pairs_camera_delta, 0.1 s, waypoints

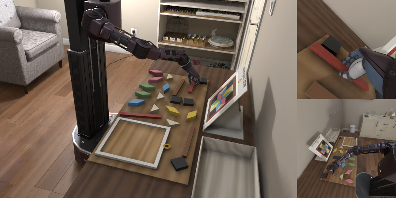R 277 -97 1644, -3 84 54, 95 20 -25, 18, tips 13 22 105, 20 53 106, 6 53 105, -8 34 51, -18 34 46. Base. Camera 824, 3 -84 -54

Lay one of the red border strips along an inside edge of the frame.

position x=-3 y=-27 z=-24 rotation rx=-0.1 ry=+0.1 rz=-0.1 grip=-14 thumb thumb_x=+0 thumb_y=+6 thumb_z=-2 index index_x=+0 index_y=-3 index_z=-1 middle middle_x=+0 middle_y=-3 middle_z=-1 ring ring_x=+0 ring_y=-1 ring_z=+1 little little_x=+0 little_y=+0 little_z=+0 | base forward=+0 left=+0 turn_left=+0.0
